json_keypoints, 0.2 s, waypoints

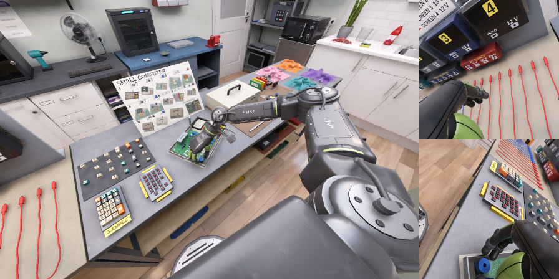R 430 -173 38, 0 0 -100, -2 100 0, 29, tips 15 25 125, 24 69 126, 6 68 125, -10 40 63, -22 39 57. L 349 470 220, 0 0 -100, -82 -57 1, 96, tips 15 12 123, 21 -106 124, 4 -106 125, -13 -107 122, -28 -104 102. Base. Head -28 48. Camera 91 -36 569, 59 -32 -74, -47 -88 0
{"right": {"points": [430.2, -172.4, 158.1, 430.5, -197.0, 38.1, 429.6, -148.4, 38.0], "thumb": [15.1, 25.2, 124.7], "index": [23.5, 69.1, 125.6], "middle": [6.3, 68.4, 125.4], "ring": [-10.0, 40.5, 63.4], "little": [-21.5, 39.4, 57.3]}, "left": {"points": [349.2, 470.3, 339.5, 300.9, 437.0, 219.8, 396.4, 502.8, 219.2], "thumb": [15.1, 12.0, 123.1], "index": [21.1, -105.7, 124.2], "middle": [4.0, -106.2, 125.3], "ring": [-12.5, -106.9, 121.5], "little": [-28.1, -104.4, 102.2]}, "base": [0.0, 0.0, 0.000], "head": [-0.490, 0.837]}

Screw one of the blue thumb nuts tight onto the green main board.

{"right": {"points": [429.8, -172.1, 157.1, 436.4, -195.2, 37.2, 422.9, -149.7, 37.1], "thumb": [14.6, 25.1, 124.7], "index": [23.4, 68.6, 125.6], "middle": [6.3, 68.5, 125.5], "ring": [-10.0, 40.5, 65.4], "little": [-21.4, 39.3, 58.6]}, "left": {"points": [349.4, 470.2, 339.4, 301.2, 437.0, 219.6, 396.7, 502.8, 219.2], "ring": [-12.6, -106.9, 121.5]}, "base": [0.0, 0.2, 0.000]}
